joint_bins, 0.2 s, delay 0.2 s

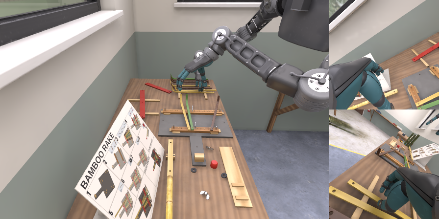R joints -11 51 -10 88 90 -64 -90, 355 -384 31, 0 1 -100, 19 98 0, 17, tips 15 31 124, 24 63 125, 6 63 125, -10 40 66. L joints 48 27 -59 107 23 -89 60, 548 60 281, 0 0 -100, -100 0 0, 96, tips 15 12 123, 21 -106 124, 4 -106 125, -13 -107 122. Torso joints 517. Base. Camera 774 815 650, -12 -84 -54, -99 14 0

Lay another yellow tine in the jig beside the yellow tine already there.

131 124 125 121 126 129 124 45 128 128 128 128 128 128 128 128 128 128 128 128 128 128 128 128 128 128 128 255 128 128 128 128 128 128 128 128 128 128 128 128 128 128 128 128
